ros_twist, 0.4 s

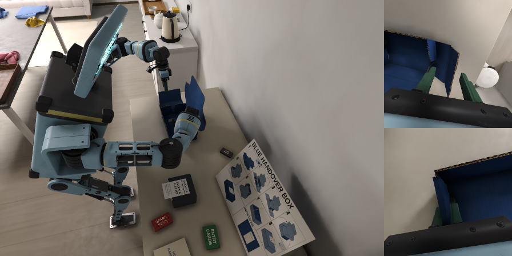R 481 -44 23, -33 -2 -94, -6 100 0, 9. L 468 280 158, 1 -17 -99, -1 99 -17, 55. Base. Camera 335 -793 997, 19 63 -75, 97 -25 3

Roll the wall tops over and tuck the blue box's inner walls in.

right_twist: {linear: {x: 0.000, y: 0.000, z: 0.000}, angular: {x: 0.00, y: 0.00, z: 0.00}}
right_gripper: {position: 0.007}
left_twist: {linear: {x: -0.032, y: 0.136, z: -0.070}, angular: {x: -0.68, y: -0.03, z: 0.09}}
left_gripper: {position: 0.056}
cmd_vel: {linear: {x: 0.000, y: 0.000}, angular: {z: 0.000}}
